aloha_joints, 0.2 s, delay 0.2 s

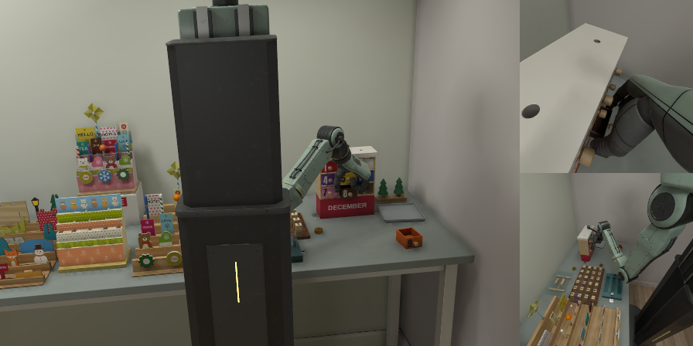R joints 45 8 116 -5 -90 46, 467 -361 117, 34 18 -92, 10 -98 -15, 44, tips 20 12 149, 19 99 150, 8 52 87, -13 50 77. Torso joints 665. Base. Camera -1219 -98 781, 94 3 -33, 1 -100 -5
[0.788, 0.136, 2.028, -0.086, -1.579, 0.805, 0.39, 0.020, 0.012, 0.149, 0.019, 0.099, 0.150, 0.008, 0.052, 0.087, -0.013, 0.050, 0.077, 0.665, 0.000, 0.000, 0.000]

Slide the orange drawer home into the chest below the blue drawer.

[0.844, 0.086, 2.092, -0.055, -1.589, 0.758, 0.39, 0.020, 0.012, 0.149, 0.019, 0.099, 0.150, 0.008, 0.052, 0.089, -0.013, 0.048, 0.079, 0.665, 0.000, 0.000, 0.000]
